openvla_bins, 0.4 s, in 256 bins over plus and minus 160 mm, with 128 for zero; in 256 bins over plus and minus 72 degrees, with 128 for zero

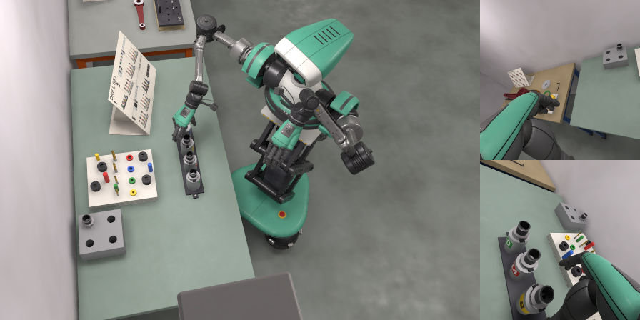R -239 -122 2013, -8 52 85, -61 65 -46, 96, tips 15 -12 123, 24 105 125, 6 106 126, -10 40 66, -21 39 60. L 125 -32 1553, -8 52 85, 62 -64 45, 96, tips 15 12 123, 21 -106 124, 4 -106 125, -13 -107 122, -28 -104 102. Base. Camera 1834, 8 -52 -85

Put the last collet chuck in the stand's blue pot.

128 128 128 128 128 128 255 128 128 128 128 128 128 128 128 128 128 128 128 128 128 128 128 128 128 128 128 128 255 128 128 128 128 128 128 128 128 128 128 128 128 128 128 128 138 133 130
